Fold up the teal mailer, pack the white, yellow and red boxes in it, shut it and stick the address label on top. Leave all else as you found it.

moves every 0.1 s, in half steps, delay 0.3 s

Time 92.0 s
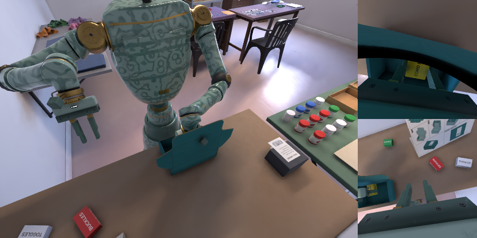C547 R429608326520588457409500458030e351578373 L507666357500600501409500458048e547614418

L500526500
L501516503
L501516503
hold
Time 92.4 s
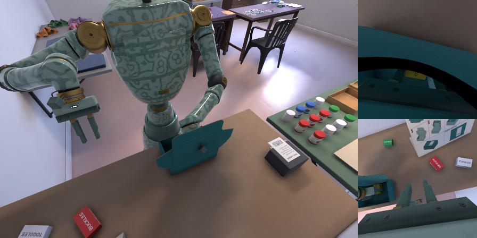C547 R429608326520588457409500458030e351578373 L507678357500600500409500458048e544617420

hold
L501516503502500496511
hold
hold
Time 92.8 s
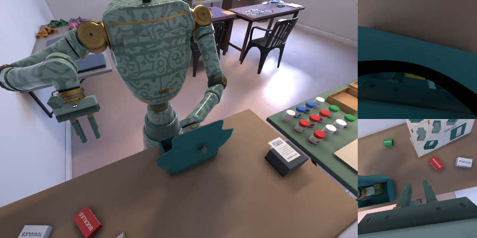C547 R429608326520588457409500458030e351578373 L507678357499600500409499458048e544617420

L498500499498500499500
L500496500
L500480500
L501460498
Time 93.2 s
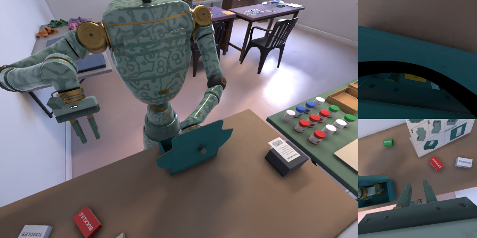C547 R429608326520588457409500458030e351578373 L507680357500600501409500458058e543618420

L500438500
L500424500
L500416500
L501416498
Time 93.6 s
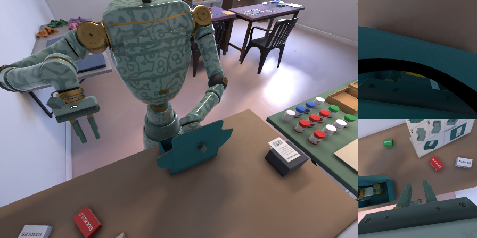C547 R429608326520588457409500458030e351578373 L507675357500600500409500458059e544617420

L501424498498500499500
L501430498495500497500
L501420498493500496500
L501402498493500496500
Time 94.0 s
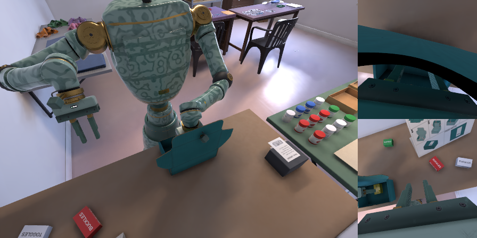C547 R429608326520588457409500458030e351578373 L507657356500600499409500458059e549612417

L502392496491500495500e524436472
L502392496491500495500e522430471
L506394501491500495500e526422476
L515396506489500494500e533418484
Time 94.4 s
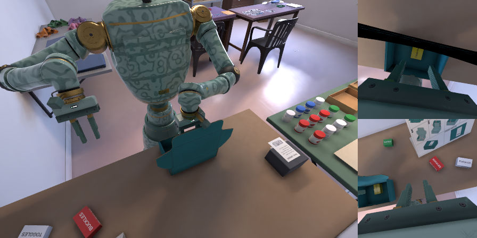C547 R429608326520588457409500458030e351578373 L507639356503600493409500458059e554603413

L537404515488500493500e548428503
L558420528488500493500e563436522
L578446541489500494500e578446546
L588470548489500494500
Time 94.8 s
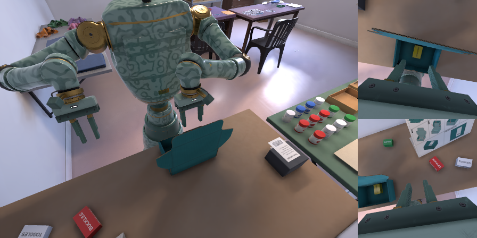C547 R429608326520588457409500458030e351578373 L510617357507599485409500458059e560587408

L593486551491500495500
L595496552491500495500
L596500550492500494500e561518591
L596500550492498494500e552522595
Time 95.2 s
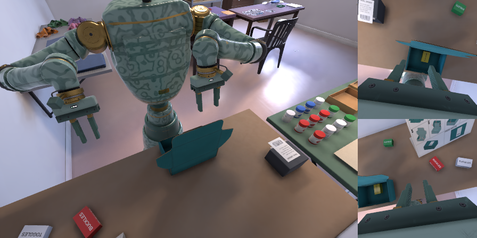C547 R429608326520588457409501458030e351578373 L527607365511596476409500458059e576577417

L595498552492498494500e544520600
L596498553492500494500e538518608
L596498553491500495500e531514613
L596498553491500495500e524508617
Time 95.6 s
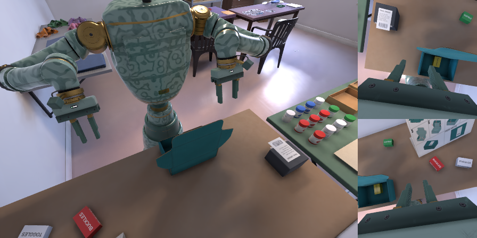C547 R429608326520588457409501458030e351578373 L547606375514594469409500458059e589580436

L595498552492500494500e518498620
L591498550492500494500e510484618
L575498542492500494500e502476598
L556498532494500494500e499474574
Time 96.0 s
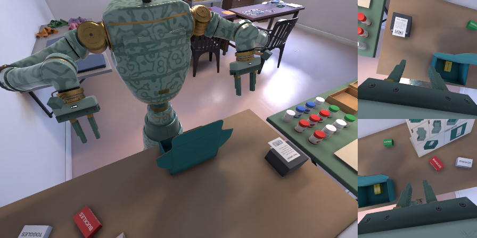C547 R429608326520588457409501458030e351578373 L568606386516591462409499458059e596583460

L530498516
L511498506
hold
hold
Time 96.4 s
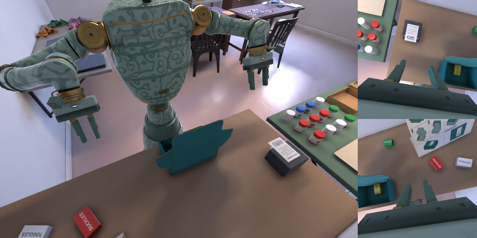C547 R429608326520588457409500458030e351578373 L583606394520588457409500459059e597579481

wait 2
B501496503
B503486511
B507473521
B510461530
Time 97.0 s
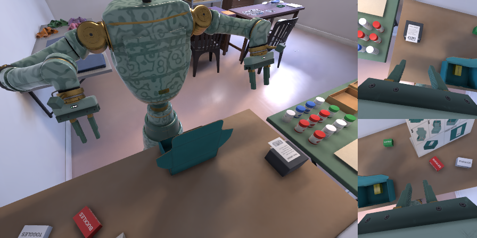C547 R429608326520588457409500458030e351578373 L583606394520588457409500459059e597578483

B512452536
B514447540
B514448540
B512454535
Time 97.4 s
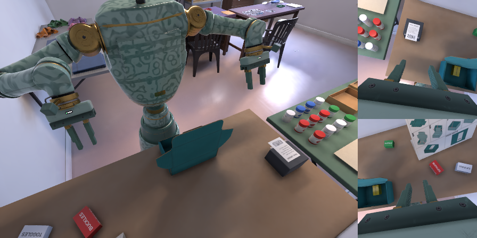C547 R428608318522588458412500453030e348578360 L578606394522588458412500453059e587578484

B509462528
B506475518
hold
hold
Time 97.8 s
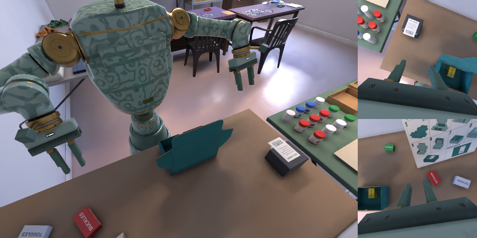C547 R427608300527588461418501443030e343578333 L567606393527588461417500444059e566578483

hold
hold
hold
hold
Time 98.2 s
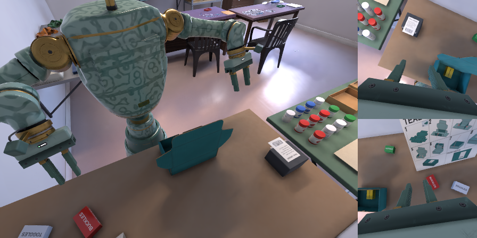C547 R427608295529588462420501441030e342578325 L565606393528588462419500441059e561578482

hold
hold
hold
R496502498500498500540
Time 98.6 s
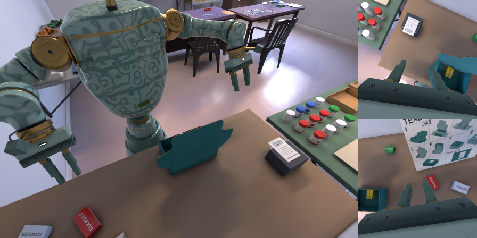C547 R427608295529588462420500441030e342578325 L564606392528588462419500441059e561578482

R482514495503494504540
R464528490503486506531
R445544484505478512500
R433556481506472514500
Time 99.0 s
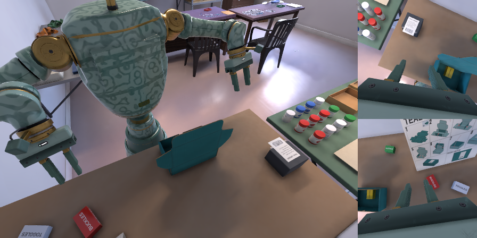C547 R427608295529588462420500440048e341578326 L565606393528588462419500441059e561578482

R428560478508470515500
R424558476506470514500
R421558474506470514500
R419560473506470514500
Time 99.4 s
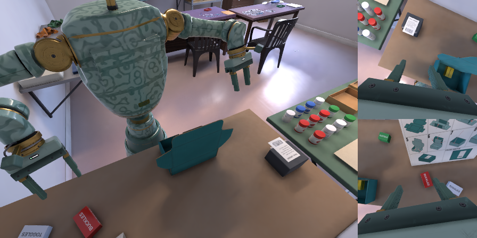C547 R416618292527592470429497429079e333561332 L564606393528588462419500441059e561578482

R421560474508470515500
R420560476507470517500
R420560476505470516500
R419560473505470516500
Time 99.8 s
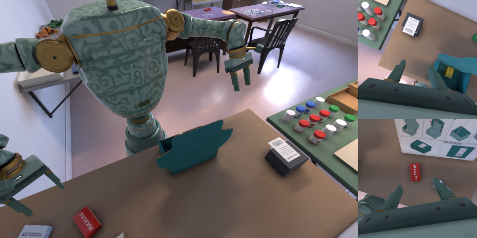C547 R399631287522595480448495415079e331549336 L565606393528588462419500441059e561578483

R419562473507470517500
R418562475507470517500
R418562475505470516500
R423558475505472516500
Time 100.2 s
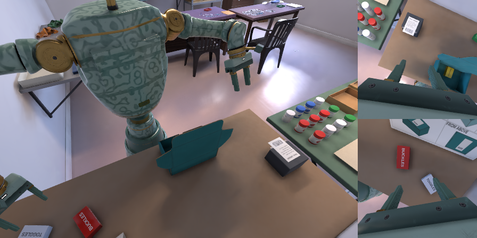C547 R381644282515598490469495405079e331553335 L565606393528588462419500441059e561578482

R436548480504476514500
R452536484503482511500
R473518490501490507500
R493504496
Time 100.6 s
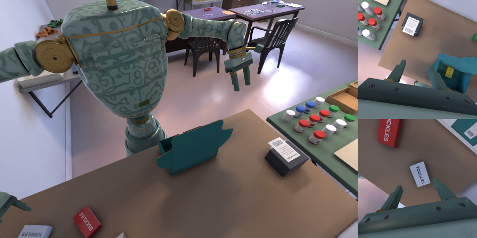C547 R364658277505600498491498400079e332564333 L565606393528588462419500441059e561578482

hold
hold
hold
hold
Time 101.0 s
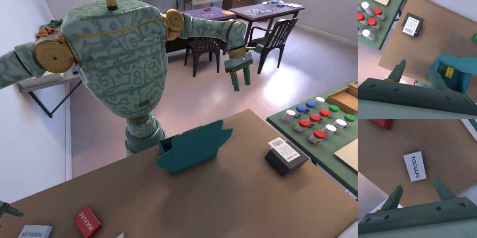C547 R357663275500600500500500400079e333569332 L565606393528588462419500441059e561578482

R500512500
R503528499
R504544497
R504554497
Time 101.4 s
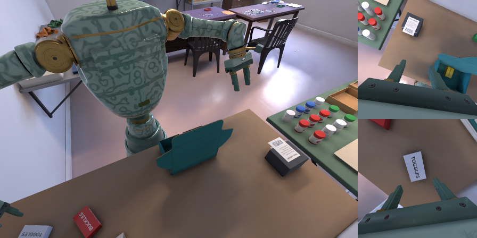C547 R357663275500600500500500400079e333569332 L565606393528588462419500441059e561578482

R504558497
R501558498
R501548498
R500536500
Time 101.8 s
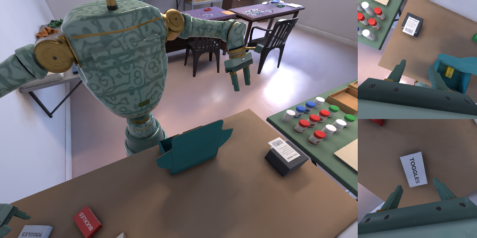C547 R358673275500600500500500400079e335578332 L565606393528588462419500441059e561578482

R500518500
hold
hold
R499500502500500500460
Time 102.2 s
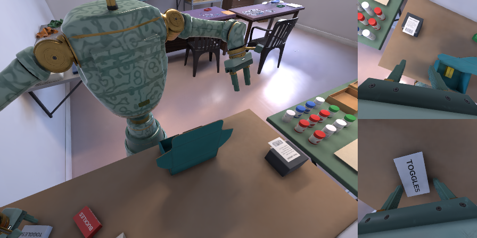C547 R358682275500600500500500400079e338587332 L565606393528588462419500441059e561578482

R499500502500500500460
R500500500500500500470
hold
hold
hold
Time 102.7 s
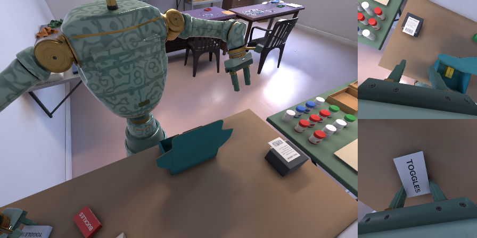C547 R358683275500600500500500400054e338587332 L565606393528588462419500441059e561578482

R500494500
R503474504
R511448508500502500500
R529424518500506500500
R548412530501510498500
R563416540503512499500
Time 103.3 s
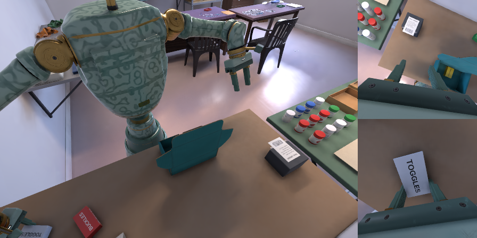C547 R359681275500600500500500400054e338585332 L565606393528588462419500441059e561578482

R573426545503514499500
R579432548503516499500
R580436549503518499500
R579438551503518499500
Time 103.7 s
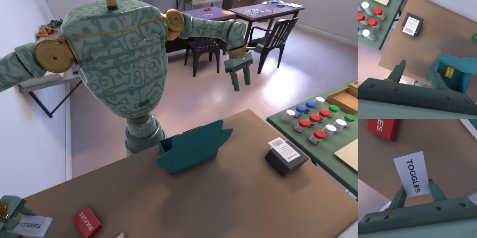C547 R368664280500600499493499400054e333571332 L565606393528588462419500441059e561578482

R579438548501518498500
R565448539501514498500
R549462531503510499500
R527480517503506499500
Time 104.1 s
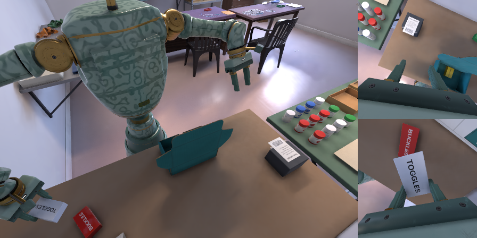C547 R385650289500600500481499402054e333567332 L565606393528588462419500441059e561578482

hold
R502498501
hold
hold
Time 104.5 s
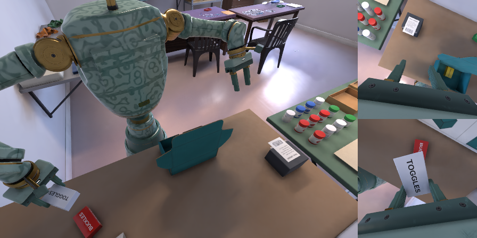C547 R396642295500600500473500404054e334570331 L565606393528588462419500441059e561578482

B499505496
B497515490
B494525482
B492533476
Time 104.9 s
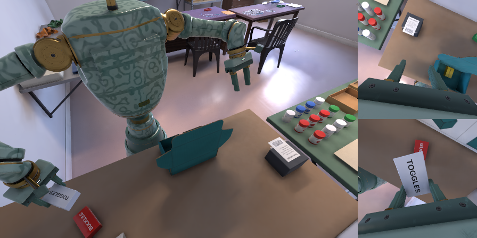C547 R396642296500600500473500404054e334570331 L565606393528588462419500441059e561578482

B491539472
B490543469
B490544468
B491544468
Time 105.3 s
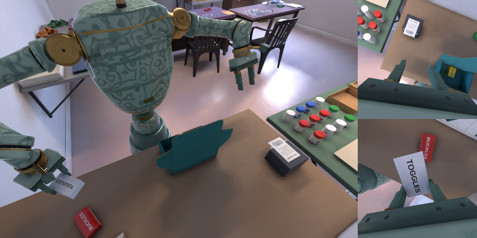C547 R396642307500600500467500406054e336570343 L570606394526588461416500446059e569578484

B491539472
B492533476
B495524483
B497515490
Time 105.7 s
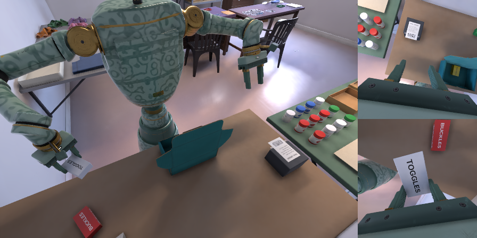C547 R398641325500600500458500409054e341570366 L579606396522588458411500454059e586578485

hold
hold
hold
hold
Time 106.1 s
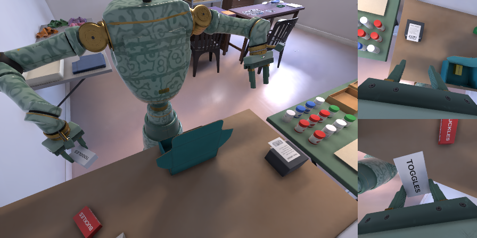C547 R399641334500600500454500411054e345570380 L583606396520588457409500458059e597578485

hold
R522500509500504500500
R547502518500510500500
R575504526500514500500
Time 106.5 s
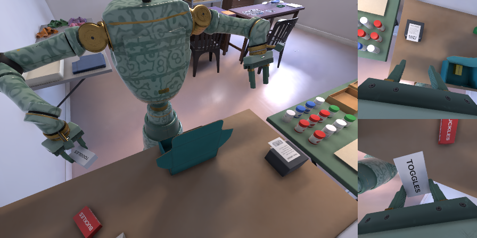C547 R399642333500600500454500411054e345570380 L583606396520588458409500458059e597578485

R594504532500516500500
R601504535500518500500
R601506535501518498500
R601506535501518498500
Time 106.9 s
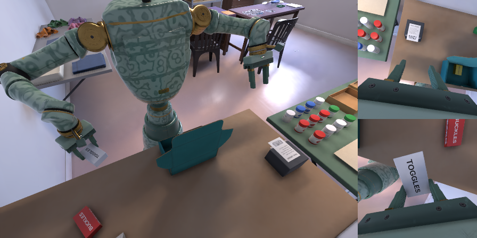C547 R411642337500600500448500415054e349578377 L583606396520588458409500458059e597578485

R601504535501520498500
R603504536501520498500
R603504536501518498500
R602504534501518498500e595532466
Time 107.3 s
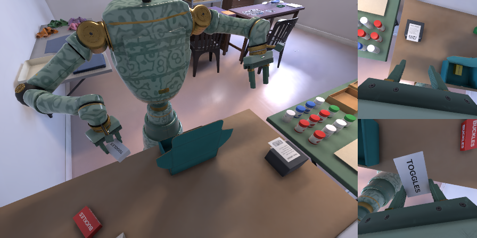C547 R433643344500600500437500423054e362592368 L583606396520588458409500458059e597578485

R602504534501518498500e599528471
R603504536501518498500e601520476
R603504536501520498500e601514481
R601506535501520498500e601512488
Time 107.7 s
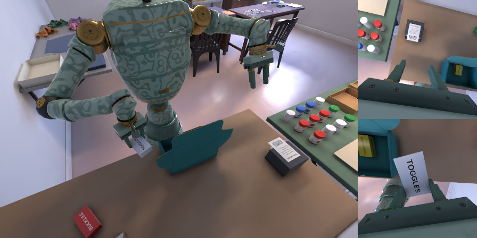C547 R456645352500600500427500432054e381600359 L583606396520588458409500458059e597578485

R601510535501520498500e601512497
R598522533501520498500e596520510
R588538531501522498500e584528524
R560548520499520497500e554534531
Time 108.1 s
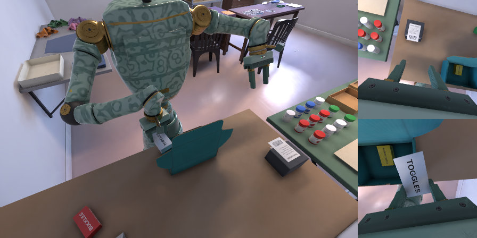C547 R478646359499600500418500443054e403603355 L583606396520588458409500458059e597578485

R533550511499514497500
R510532503499508497500
R500512500
hold
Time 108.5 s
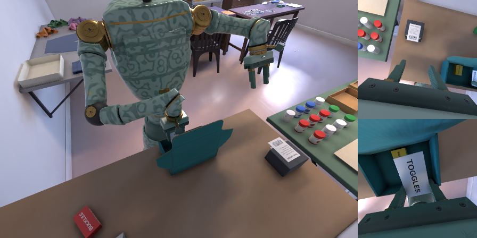C547 R494654364499600500411499455054e421608358 L583606396520588458409500458059e597578485

hold
hold
hold
R492510494
R487524486500498500500
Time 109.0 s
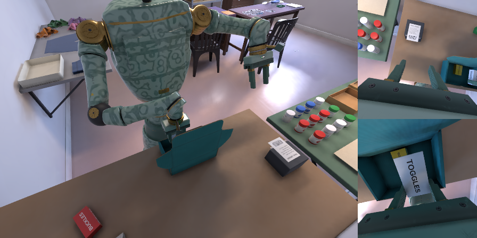C547 R495657364500600500410500457054e422611361 L583606396520588457409500458059e597578485

R485540481
R487552482500498500500
R490558488
R496562495
